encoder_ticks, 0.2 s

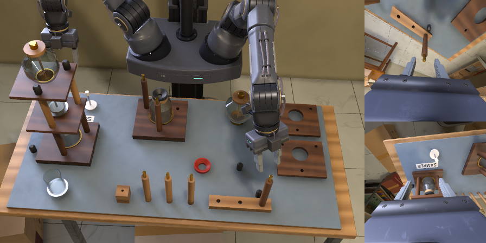R joints -51 -33 -54 117 -48 71 7, 315 -399 238, 26 0 -96, 0 100 0, 72. L joints -13 46 -22 54 -15 64 31, 671 281 241, 29 17 -94, -50 86 0, 48. Torso joints 505. Base. Camera 1317 86 1280, -60 -5 -80, -7 100 0
1462,1670,1433,3380,1499,2861,2126,72,1901,2566,1797,2661,1881,2781,2400,48,505,0,0,2048

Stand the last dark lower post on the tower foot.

1462,1670,1433,3379,1499,2860,2126,72,1912,2585,1797,2675,1882,2740,2405,48,505,0,0,2048
